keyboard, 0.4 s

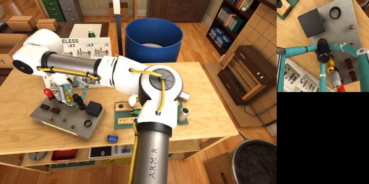R -272 534 352, 0 100 0, -94 0 -34, 34, tips 0 -22 198, 20 12 199, -21 12 200. Base. Camera 674, 4 80 60, 100 -4 0

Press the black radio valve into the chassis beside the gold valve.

> d1 f1 w2 j2 x15
